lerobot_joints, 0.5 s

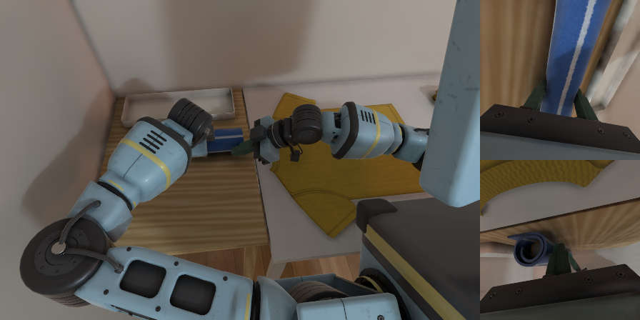R joints 111 -16 -78 65 67 -46 -6, 523 321 38, 19 77 -61, -98 15 -13, 0. L joints 147 76 -112 111 -103 64 129, 564 421 37, 47 0 -88, 88 0 47, 51. Torso joints 254. Base. Camera 68 358 612, 59 -6 -80, -10 -99 0
{"right_j1.pos": 111.0, "right_j2.pos": -16.0, "right_j3.pos": -78.3, "right_j4.pos": 64.9, "right_j5.pos": 67.3, "right_j6.pos": -45.6, "right_j7.pos": -6.3, "right_grip.pos": 0, "left_j1.pos": 147.1, "left_j2.pos": 75.6, "left_j3.pos": -112.2, "left_j4.pos": 110.9, "left_j5.pos": -103.3, "left_j6.pos": 63.8, "left_j7.pos": 129.1, "left_grip.pos": 46, "t1.pos": 253.6, "forward.pos": 0.0, "left.pos": 0.0, "turn_left.pos": 0.0}

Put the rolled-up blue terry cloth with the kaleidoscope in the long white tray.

{"right_j1.pos": 111.0, "right_j2.pos": -16.0, "right_j3.pos": -78.3, "right_j4.pos": 64.9, "right_j5.pos": 67.4, "right_j6.pos": -45.6, "right_j7.pos": -6.3, "right_grip.pos": 0, "left_j1.pos": 144.7, "left_j2.pos": 57.5, "left_j3.pos": -110.7, "left_j4.pos": 83.5, "left_j5.pos": -79.1, "left_j6.pos": 88.2, "left_j7.pos": 114.0, "left_grip.pos": 37, "t1.pos": 253.5, "forward.pos": 0.0, "left.pos": 0.0, "turn_left.pos": 0.0}
